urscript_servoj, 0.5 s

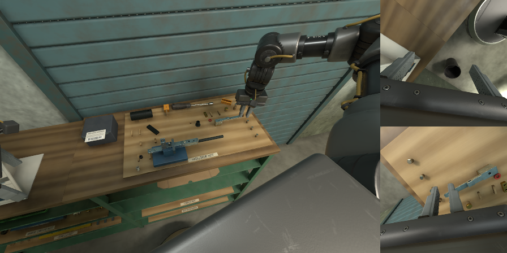R joints 115 63 -128 107 -71 6 -19, 447 -474 95, 0 1 -100, 50 87 1, 19. L joints 126 40 -127 118 -67 18 -94, 469 302 191, 0 0 -100, -97 -23 0, 110. Torso joints 752. Base. Head -27 50. Camera 119 -36 594, 57 -29 -77, -45 -89 0
servoj([2.0060, 1.1055, -2.2424, 1.8760, -1.2443, 0.1101, -0.3258]) # right
rq_move(211) # right
servoj([2.1943, 0.6980, -2.2142, 2.0613, -1.1613, 0.3142, -1.6372]) # left
rq_move(0) # left
set_torso([0.752])
set_base([0.000, 0.000, 0.0000])
set_head([-0.4686, 0.8708])

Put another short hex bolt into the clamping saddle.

servoj([2.0243, 1.1510, -2.2861, 1.7507, -1.2517, 0.1287, -0.6549]) # right
servoj([2.1930, 0.6986, -2.2149, 2.0620, -1.1607, 0.3122, -1.6371]) # left
set_base([0.000, 0.000, -0.0003])
